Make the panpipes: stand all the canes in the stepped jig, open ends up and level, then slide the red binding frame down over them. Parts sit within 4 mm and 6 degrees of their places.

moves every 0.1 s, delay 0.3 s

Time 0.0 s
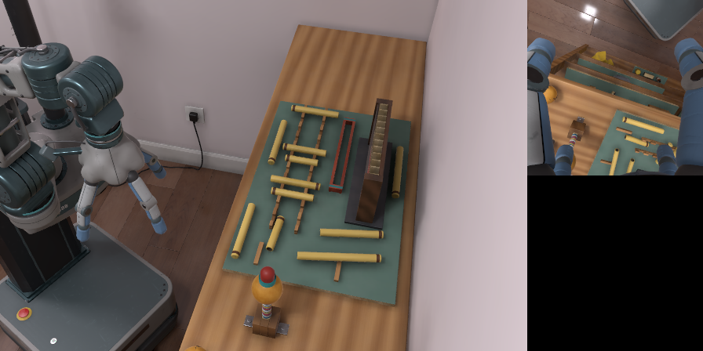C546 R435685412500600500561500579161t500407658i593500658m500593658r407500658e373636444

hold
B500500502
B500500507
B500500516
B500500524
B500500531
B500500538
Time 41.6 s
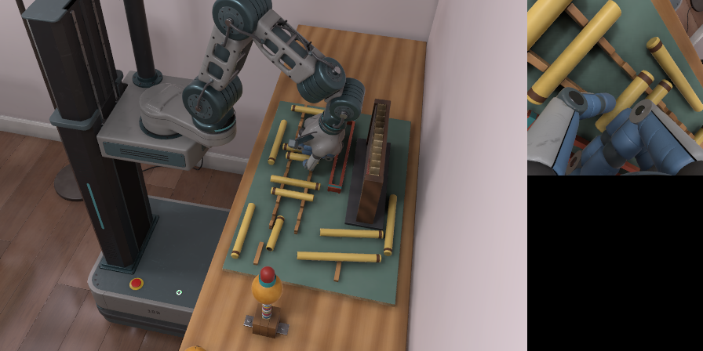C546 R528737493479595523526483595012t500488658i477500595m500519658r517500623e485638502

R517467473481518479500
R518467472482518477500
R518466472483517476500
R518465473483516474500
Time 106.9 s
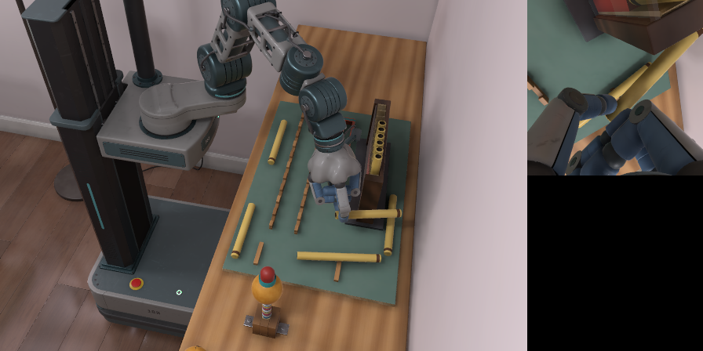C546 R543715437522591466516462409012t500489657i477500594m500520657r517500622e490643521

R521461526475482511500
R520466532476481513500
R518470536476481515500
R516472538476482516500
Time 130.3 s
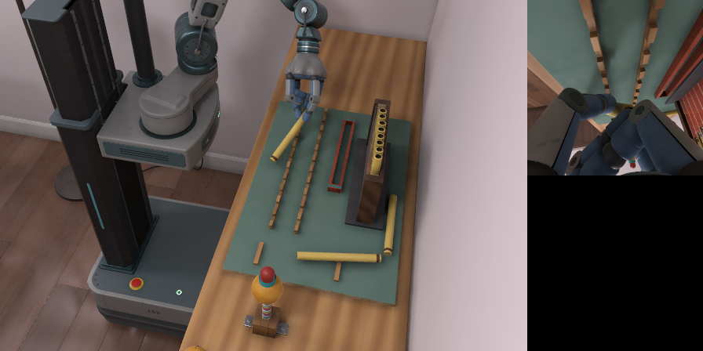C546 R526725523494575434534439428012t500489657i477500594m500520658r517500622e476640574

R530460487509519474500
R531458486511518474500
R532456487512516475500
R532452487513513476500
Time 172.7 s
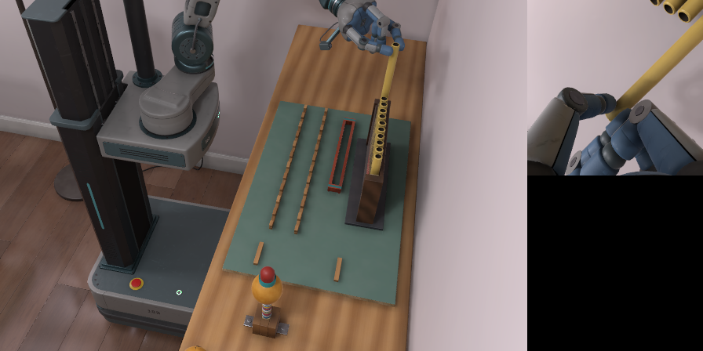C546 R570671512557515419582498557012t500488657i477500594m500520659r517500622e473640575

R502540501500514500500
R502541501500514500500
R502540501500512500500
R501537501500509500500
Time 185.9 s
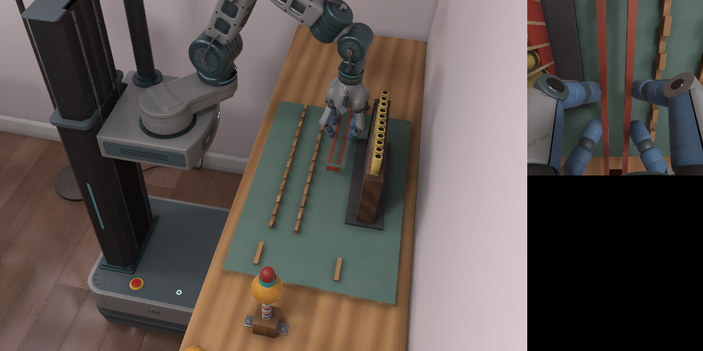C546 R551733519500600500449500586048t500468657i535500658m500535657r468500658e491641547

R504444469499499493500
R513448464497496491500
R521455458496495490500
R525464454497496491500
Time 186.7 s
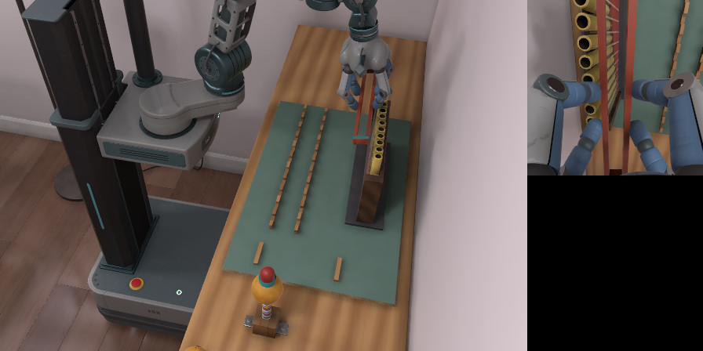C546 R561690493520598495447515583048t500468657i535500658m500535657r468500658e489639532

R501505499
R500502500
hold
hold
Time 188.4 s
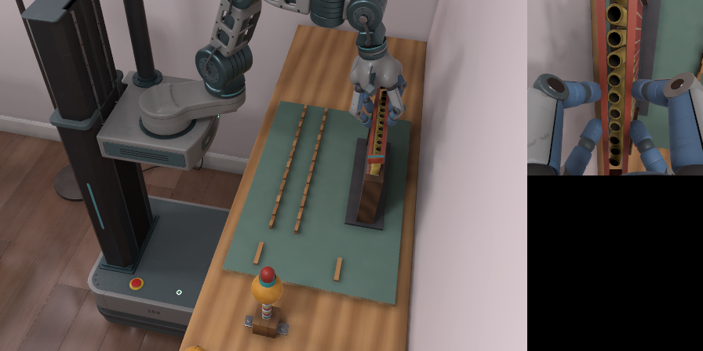C546 R565695487525597493448519583048t500468657i535500658m500535657r468500658e491640531

R503501498501500507500
R503501499502500508500
R502502499502500509500
R502504499502500510500
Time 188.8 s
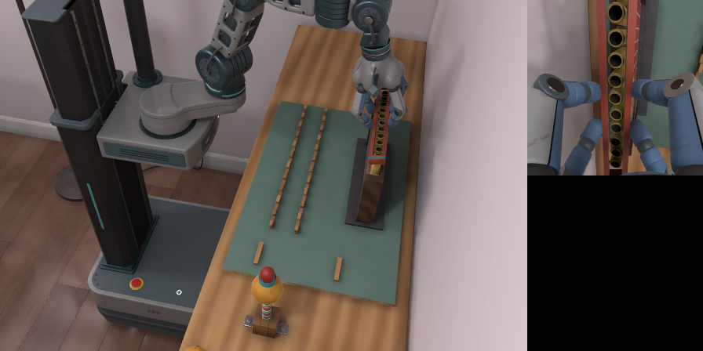C546 R566696487520598494447516583048t500468657i535500658m500535657r468500658e495641528

R502504500502500508500
R501505500502500506500
R500505499501500504500
R500506501
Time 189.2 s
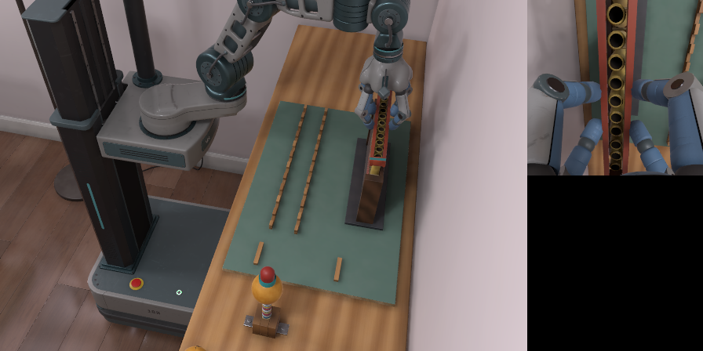C546 R567697487506600497446506584048t500468657i535500658m500535657r468500658e502644522

R500506501500500501500
R499506500
R500506499
R500506500
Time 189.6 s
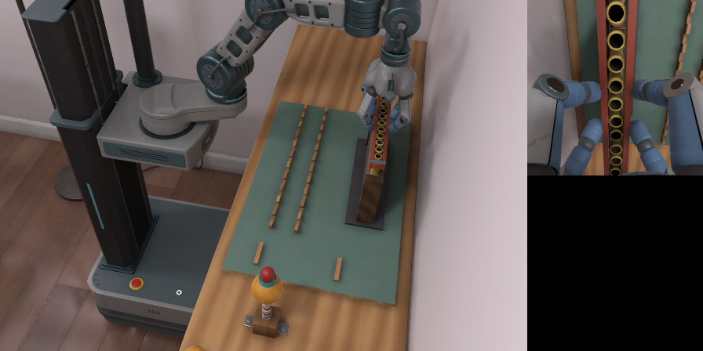C546 R567699486502600498445503584048t500468657i535500658m500535657r468500658e504646521

R500505500
R500505500
R500505500
R500506500
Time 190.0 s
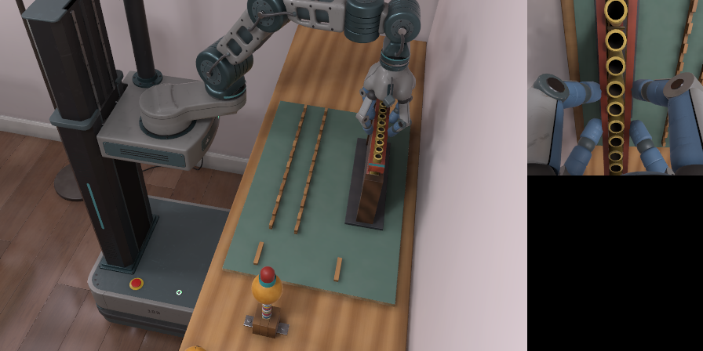C546 R567702486501600498446502584048t500468657i535500658m500535657r468500658e505649522

R500506500
R500505500
R500505500
R500506500
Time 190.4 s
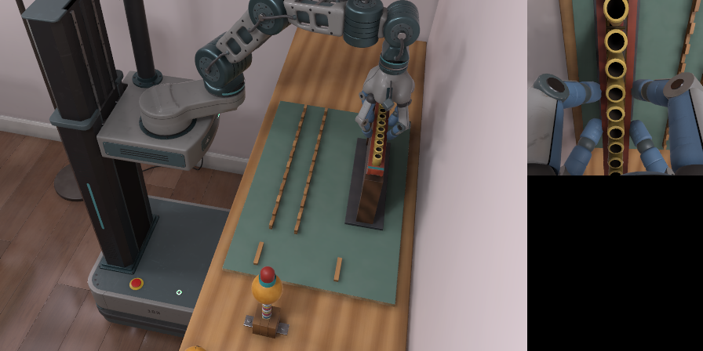C546 R567704486501600498446502584048t500468657i535500658m500535657r468500658e506650522

R500505500
hold
R500500500
hold
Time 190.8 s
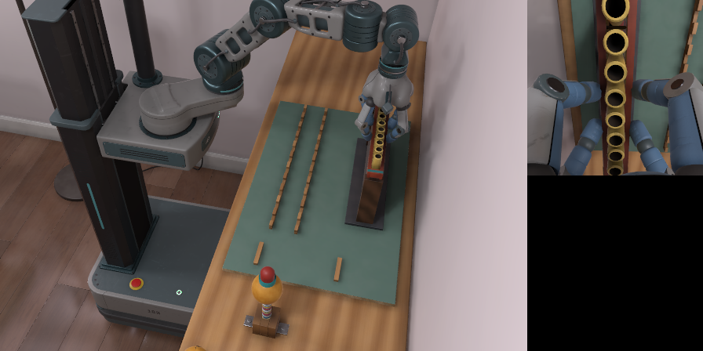C546 R567707486501600498446502584048t500468657i535500658m500535657r468500658e506653523

hold
hold
hold
hold
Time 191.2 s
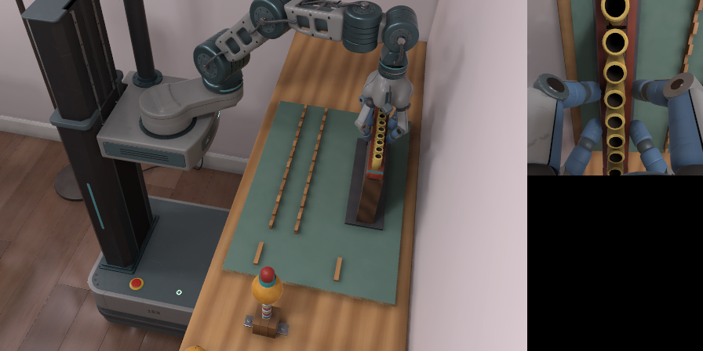C546 R567707486501600498446502584048t500468657i535500658m500535657r468500658e506653523

Rt500480500i513500501m500513501r488500500
Rt500481500r489500500
Rt500481500i514500501m500514501
Rt500486499i513500500m500513500r488500500
Rt500494500i511500499m500511500r487500500
Rt500499500i507500499m500507499r490500500
hold
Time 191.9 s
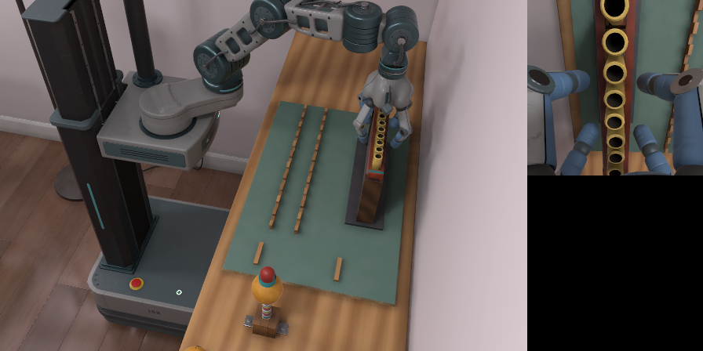C546 R567707486501600498446502584080t500449658i547500659m500547658r457500658e506653523

hold
Rt500501500
Rt500501500
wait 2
R500494500
R500486500
R500477499
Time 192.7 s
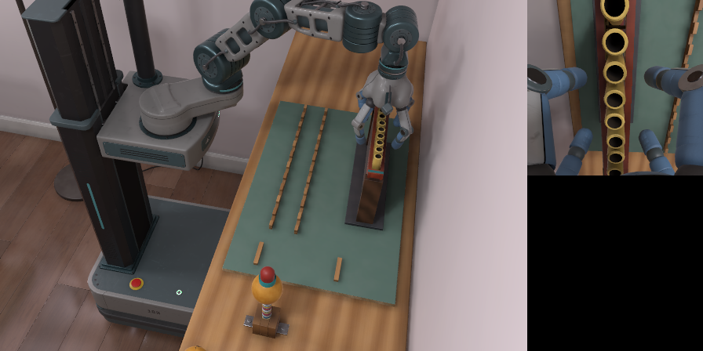C546 R567707486501600498446502584091t500446657i556500658m500556657r447500658e506653523

R500472499
R493469501500500499500
R484468503500500497500
R474473508500500495500
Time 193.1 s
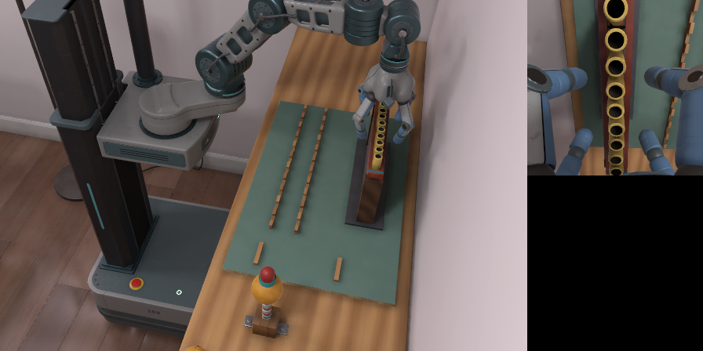C546 R567700486501600498446502584090t500446657i556500658m500556657r447500658e504646520

R466481509499500495500e454483507
R464490508499500496500e450487497
R466495506500500497500e452492485
R469497507500500497500e455496481
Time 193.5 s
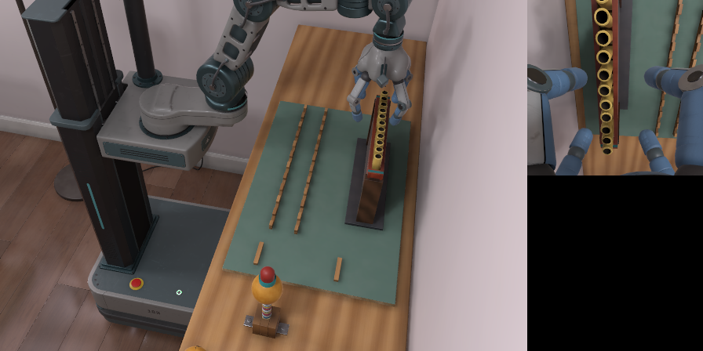C546 R559688488506600497446506584090t500446657i556500658m500556657r446500658e489638522

R469496507500500497500e455499487
R467496508500500497500e457501496
R473496508e467502500
R483497506500499499500e480502500
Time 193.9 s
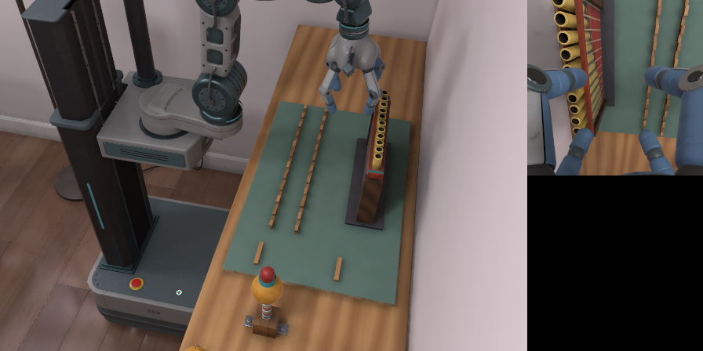C546 R547686490511599496446510584090t500446657i556500658m500556657r446500658e474636517

R492498502
hold
hold
hold
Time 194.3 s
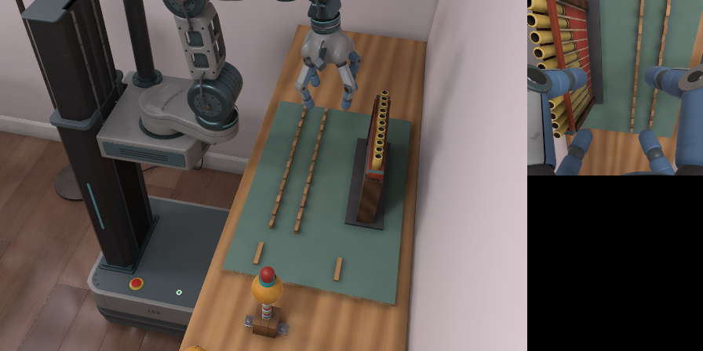C546 R535684493515599495447512584090t500446657i556500658m500556657r446500658e459637517

hold
hold
hold
hold
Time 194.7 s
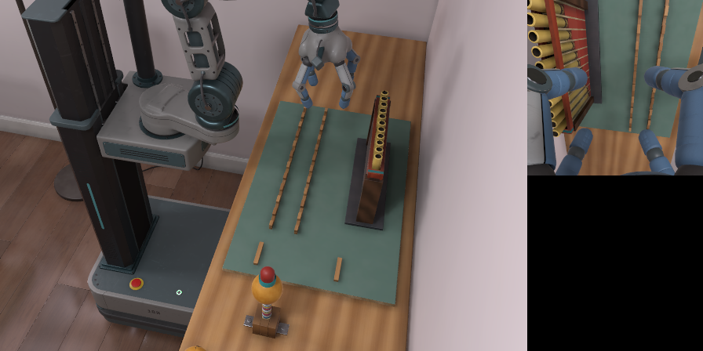C546 R535684493515599495446512584090t500446657i556500658m500556657r446500658e459637517

hold
hold
hold
hold
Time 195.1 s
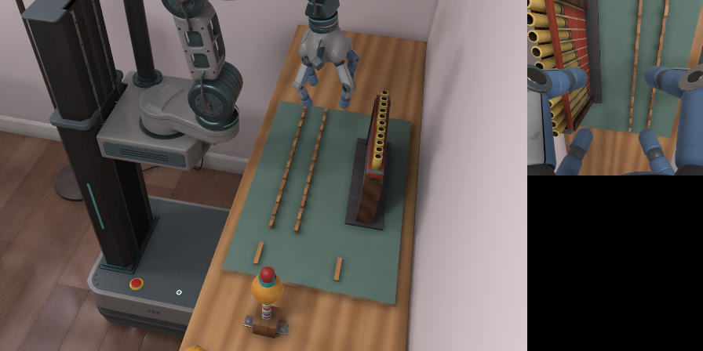C546 R535684493515599495446512584090t500446657i556500658m500556657r446500658e459637517

hold
hold
hold
hold
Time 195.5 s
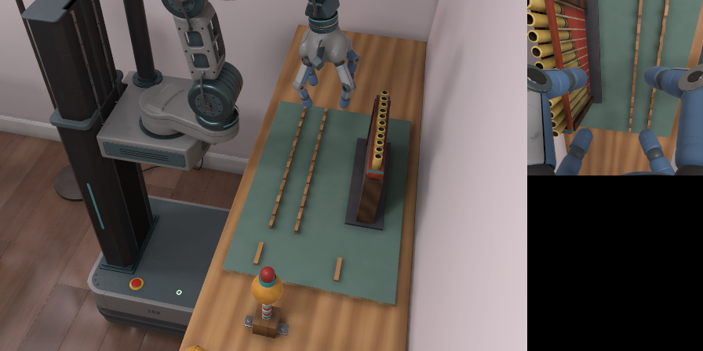C546 R535684493515599495446512584090t500446657i556500658m500556657r446500658e459637517

done
